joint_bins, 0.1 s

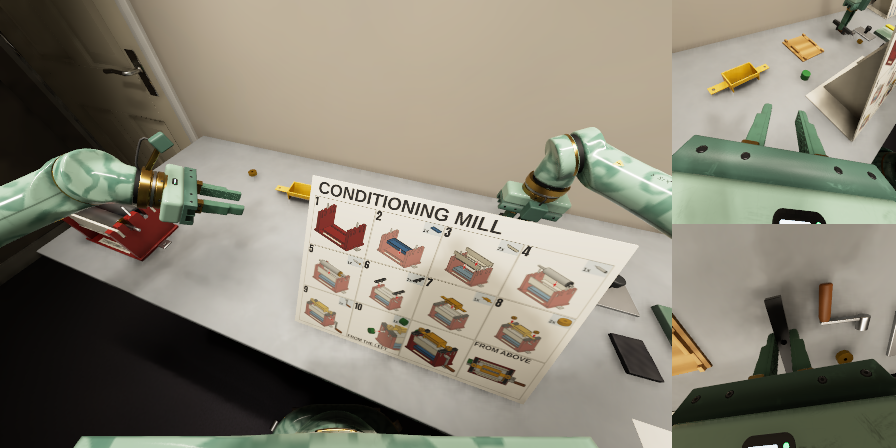R joints 75 61 -65 86 -138 110 8, 526 -420 53, -1 0 -100, -36 -93 1, 17. L joints 67 71 -61 113 -80 50 -56, 512 209 158, 33 -76 -56, -92 -39 -1, 34. Torso joints 257. Base. Head 0 50. Camera 178 0 487, 64 0 -77, 0 -100 0

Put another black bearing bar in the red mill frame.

140 129 126 130 126 140 123 0 128 128 128 128 128 128 128 79 128 128 128 128 128 128
